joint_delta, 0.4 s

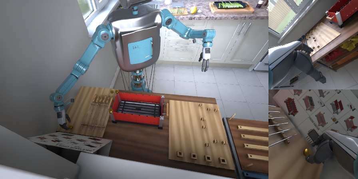R joints 6 47 29 57 59 -54 -34, 373 -686 55, 0 0 -100, 96 -28 0, 26, tips 15 18 124, 15 75 125, 7 43 74. L joints -8 50 27 122 68 -81 -13, 382 401 218, 0 0 -100, -91 42 0, 96, tips 15 13 123, 21 -104 125, 4 -106 125. Torso joints 349. Base. Camera 968 -328 921, -62 18 -76, 36 93 -8

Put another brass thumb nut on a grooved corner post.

R544487478420510537440492t501505500i500496500m500500500 Lt500500500i501498499m501500499 B500500500
